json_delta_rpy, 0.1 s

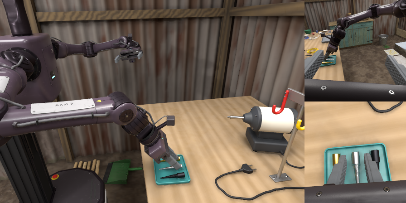R 564 -448 37, 60 -11 -79, -18 -98 0, 30. L 479 49 291, -31 -95 -7, -93 32 -16, 110. Base. Camera 385 -904 485, 20 89 -42, 97 -23 -2

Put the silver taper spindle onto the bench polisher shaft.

{"right": {"position": {"x": 2.2, "y": 0.1, "z": -3.2}}}
